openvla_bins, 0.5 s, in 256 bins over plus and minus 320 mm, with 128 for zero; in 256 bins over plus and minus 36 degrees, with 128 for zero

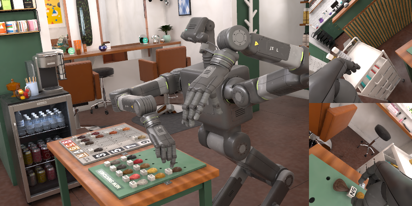R 48 214 1228, 8 96 25, 53 18 -83, 20, tips 15 22 124, 15 72 125, 7 43 74, -10 40 66, -21 39 59. L 133 34 929, 8 96 26, 84 -20 50, 96, tips 15 12 123, 21 -106 124, 4 -106 125, -13 -107 122, -28 -104 102. Base. Camera 1430, -8 -96 -26

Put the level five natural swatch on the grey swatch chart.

130 137 130 128 128 128 34 128 130 128 128 126 128 128 128 128 128 128 128 128 128 128 128 128 128 128 128 128 255 128 128 128 128 128 128 128 128 128 128 128 128 128 128 128 128 128 128
